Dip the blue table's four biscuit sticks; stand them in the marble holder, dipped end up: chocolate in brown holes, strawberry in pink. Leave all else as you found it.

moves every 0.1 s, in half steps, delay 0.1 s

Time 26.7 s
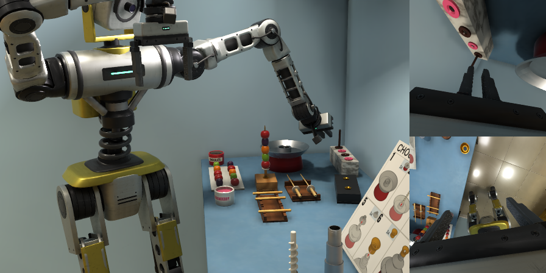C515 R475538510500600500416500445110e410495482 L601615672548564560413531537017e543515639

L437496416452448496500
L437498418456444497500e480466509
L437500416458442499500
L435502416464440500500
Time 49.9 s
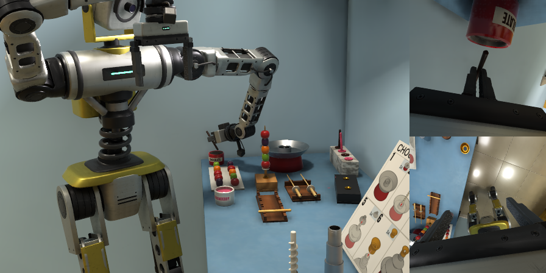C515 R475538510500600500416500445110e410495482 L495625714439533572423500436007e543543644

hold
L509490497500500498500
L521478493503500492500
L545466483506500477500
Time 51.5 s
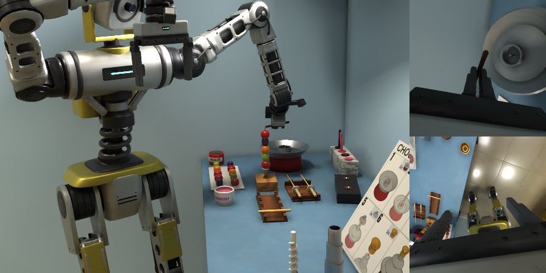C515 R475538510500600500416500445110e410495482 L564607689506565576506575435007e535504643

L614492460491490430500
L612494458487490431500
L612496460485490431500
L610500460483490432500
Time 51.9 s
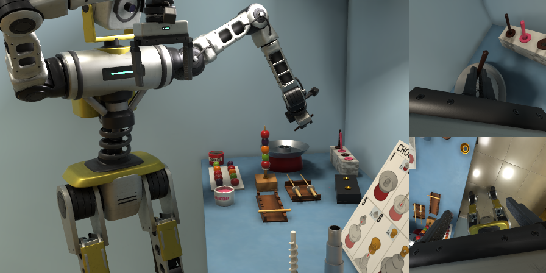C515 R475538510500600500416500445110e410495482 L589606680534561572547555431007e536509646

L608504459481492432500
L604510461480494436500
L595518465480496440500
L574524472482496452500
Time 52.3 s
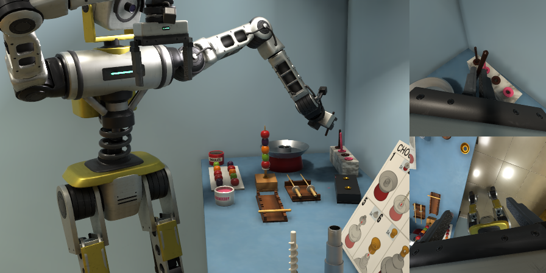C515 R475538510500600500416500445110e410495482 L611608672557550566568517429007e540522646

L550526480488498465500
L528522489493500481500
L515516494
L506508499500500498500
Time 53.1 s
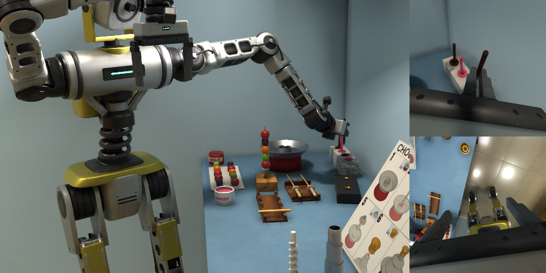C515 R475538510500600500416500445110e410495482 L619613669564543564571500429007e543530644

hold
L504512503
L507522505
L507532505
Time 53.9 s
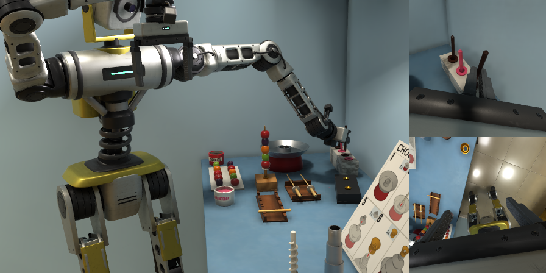C515 R475538510500600500416500445110e410495482 L621621671564543564571500429007e545538641

L500518500
L500522500498500502500
L500524500
L500526500500500500500
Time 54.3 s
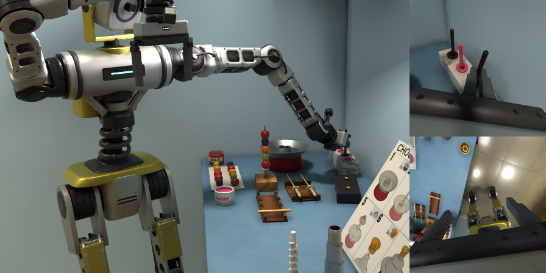C515 R475538510500600500416500445110e410495482 L621625671563544563571500429007e546541640

L498526498
L500520500
L500514500
L500508500
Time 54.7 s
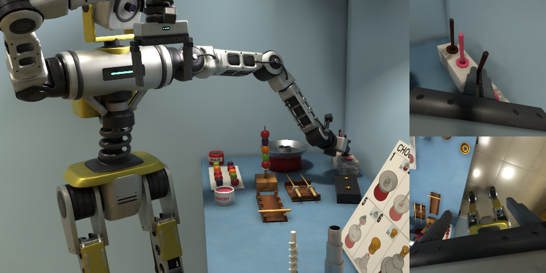C515 R475538510500600500416500445110e410495482 L621630671564544563571500429007e546546638

hold
hold
hold
L500500500500500500521
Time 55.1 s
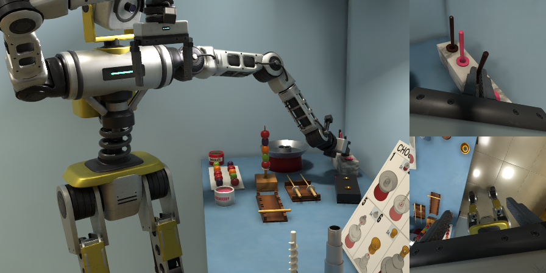C515 R475538510500600500416500445110e410495482 L621630671564544563571500429007e546546638

hold
hold
hold
L497496495
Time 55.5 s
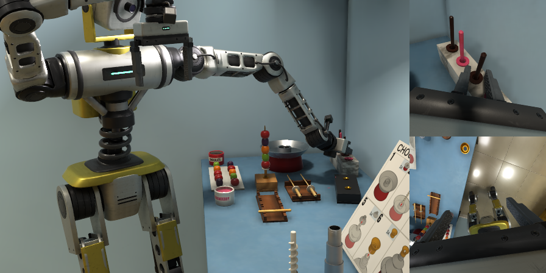C515 R475538510500600500416500445110e410495482 L621630671564544563571500429028e546546638

L489490490
L483480481
L473472469500500502500
L463470455498502512500
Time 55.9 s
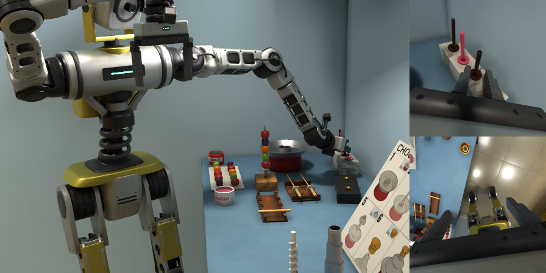C515 R475538510500600500416500445110e410495482 L617626667563545563570500429028e545540640

L454478438494504525500
L444488420492504537500
L435494404488506545500
L430498397486510550489
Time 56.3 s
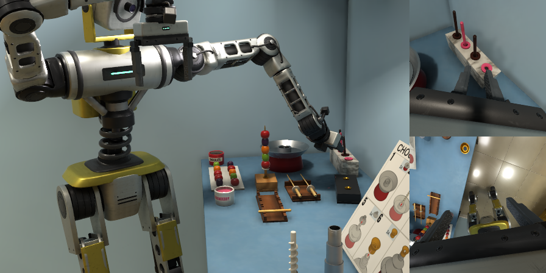C515 R475538510500600500416500445110e410495482 L605623650552562558566513426028e543530644

L428502395485512552500
L427504392483514554500
L425504390481514554500
L423504390479516551500
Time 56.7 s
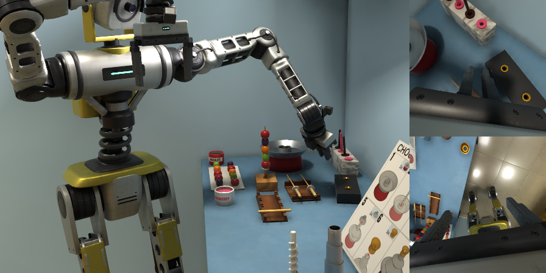C515 R475538510500600500416500445110e410495482 L590623628529584545551526418017e542527645

L423504390477516551500
L423504390476518549500
L423502388474518548500
L423502390474518548500
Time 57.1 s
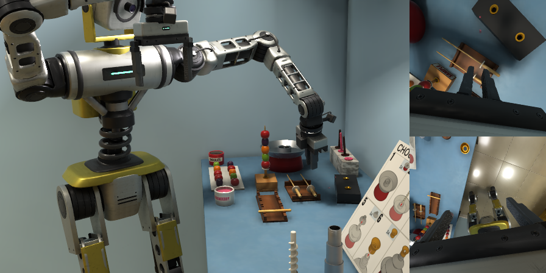C515 R475538510500600500416500445110e410495482 L573623604501596527529526408017e544531643

L425502390472518548500
L427504392470518546500
L430504397469518541500
L440506413472514536500
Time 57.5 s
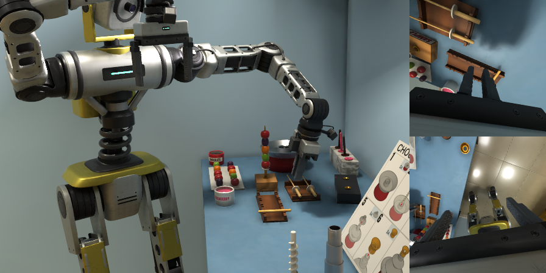C515 R475538510500600500416500445110e410495482 L557624581471595509509512401017e547540636

L452508433477510527500
L467508454485506518500
L480506472492504511500
L492504488495502505500
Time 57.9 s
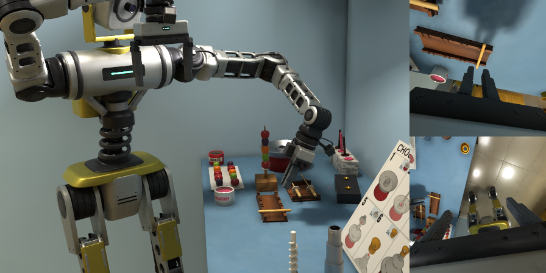C515 R475538510500600500416500445110e410495482 L549625570457590500502501400017e549546632

hold
L500502500
Le503494496
hold
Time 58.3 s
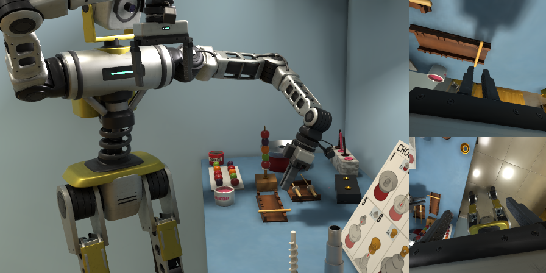C515 R475537510500600500416500445110e410495482 L549626570456590499502500400017e549546632

hold
hold
L490522500
L478546500
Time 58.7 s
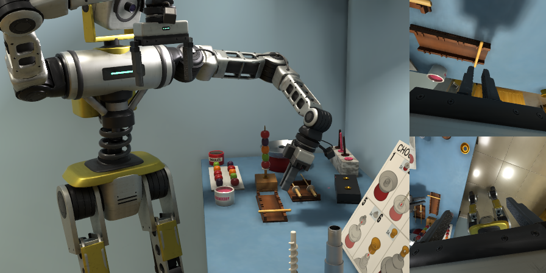C515 R475538510500600500416500445110e410495482 L548627570456590499502500400017e549546631

L469562501
L467564503502500498500
L473556502
L480542499500500500500
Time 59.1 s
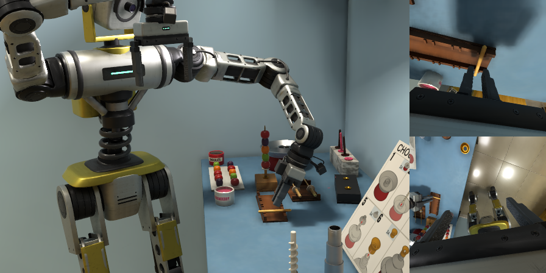C515 R475538510500600500416500445110e410495482 L542640570456590500502501400017e549552629

L486528500
L492518501
L496508499
L498502500
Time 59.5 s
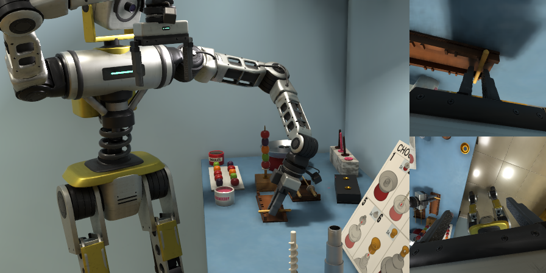C515 R475538510500600500416500445110e410495482 L540645570456590500502501400017e549554628

hold
L500500500500500500490
hold
hold
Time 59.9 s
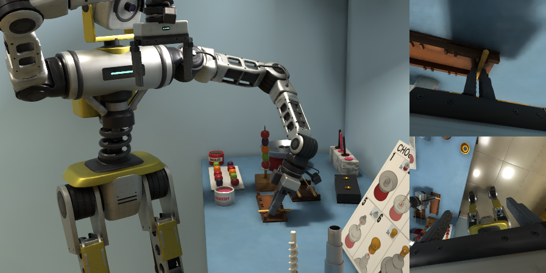C515 R475538510500600500416500445110e410495482 L539645570456590500502500400007e549554628

hold
hold
hold
L500488500
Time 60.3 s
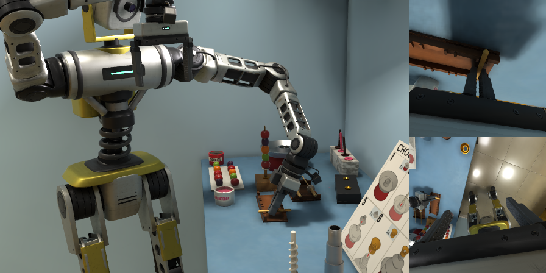C515 R475538510500600500416500445110e410495482 L539645570456590500502500400007e549554628

L500474502
L494460509502504502500
L486450524505508509500
L469448552508516524500
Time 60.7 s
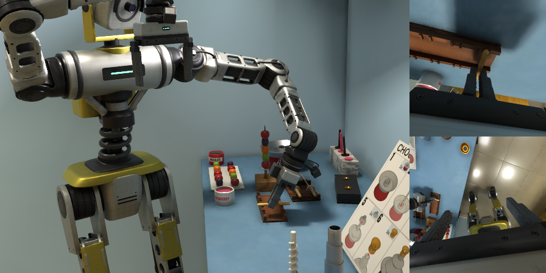C515 R475538510500600500416500445110e410495482 L538637573454589502499502400007e549549631

L454450580512526537500
L443456600514532549500
L439458611515532555500
L439462609514530559500
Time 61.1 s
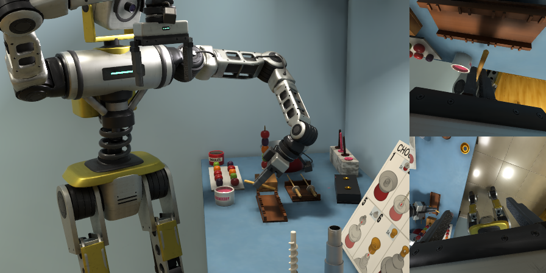C515 R475538510500600500416500445110e410495482 L527627593430568522476507403007e548545635

L442468602513528557500
L454480583508522548500
L465490563506514537500
L479500539504508525500
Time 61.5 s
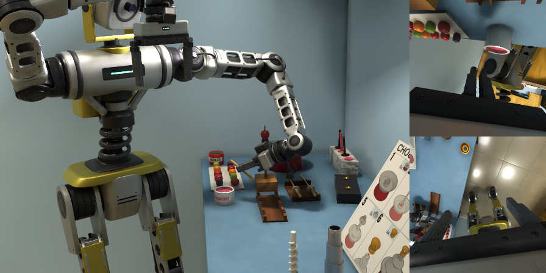C515 R475538510500600500416500445110e410495482 L517622611416538538459502409007e547547635

L488504520502504512500
L497504508501502504500
hold
hold
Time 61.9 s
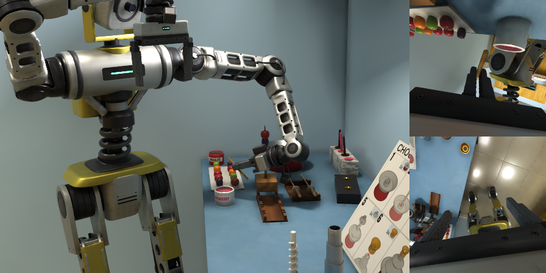C515 R475538510500600500416500445110e410495482 L515622614415532540457500410007e547549635

hold
L483502493
L464504486
L447506479
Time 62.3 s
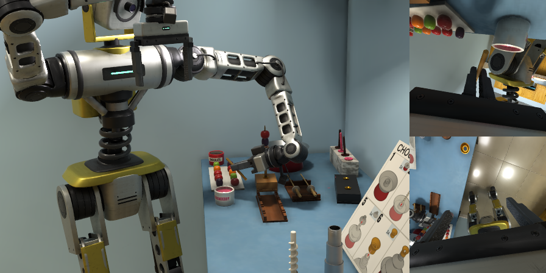C515 R475538510500600500416500445110e410495482 L512623612415533541457500410007e547549635

L439508476
L443514476
L455520480
L473530489e503522484
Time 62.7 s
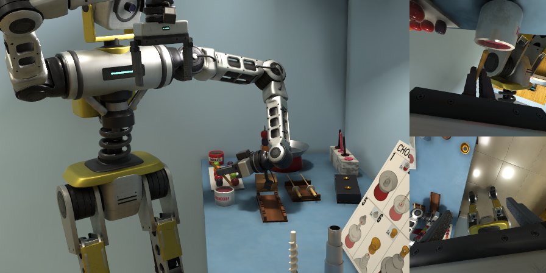C515 R475538510500600500416500445110e410495482 L499627607415533541457500410007e547554633

L488538496
L498534498
L500524500
hold
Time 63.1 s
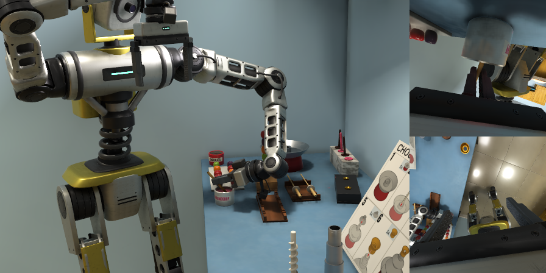C515 R475537510500600500416500445110e410495482 L498633607415533541457500410007e547558630

hold
L500492500
L500480500
L500470500
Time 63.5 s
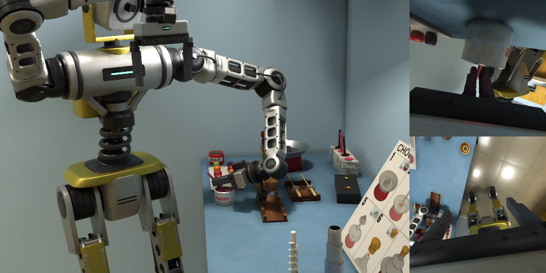C515 R475538510500600500416500445110e410495482 L498631607415533541457500410007e547557631

L502466500
L500468500
L500476500
L500486500
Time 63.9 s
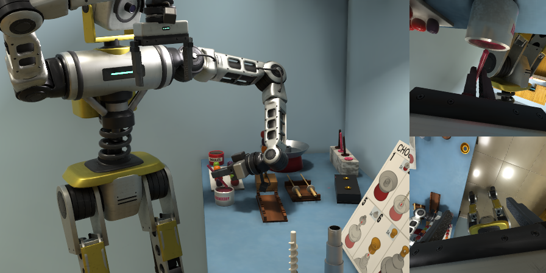C515 R475538510500600500416500445110e410495482 L498625607415533541457500410007e547553633

hold
L500500500
hold
hold
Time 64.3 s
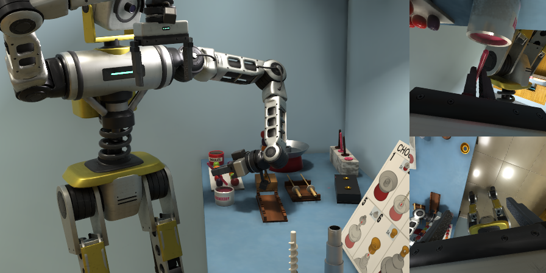C515 R475538510500600500416500445110e410495482 L498624607415533540457500410007e547552633

L506492499
L517480497501500496500
L540468490503500482500
L567460487506502466500
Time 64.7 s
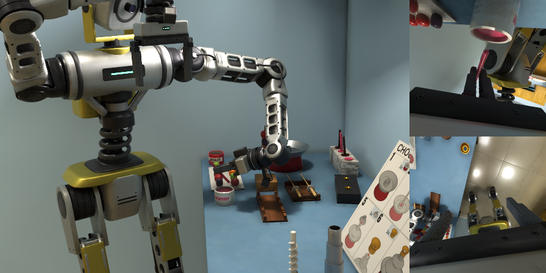C515 R475538510500600500416500445110e410495482 L503620606417537541457503410007e547548634

L594460485510502451500
L614464487512500439500
L623470490514500431500
L626478497514500427500
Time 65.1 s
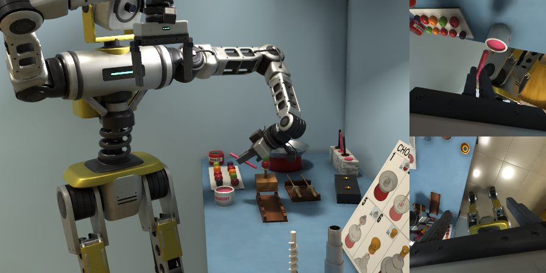C515 R475538510500600500416500445110e410495482 L526612603439565545464528411007e546538638

L627484503512498427500
L628486511510496427500
L626488521510494427500
L625488529510494427500
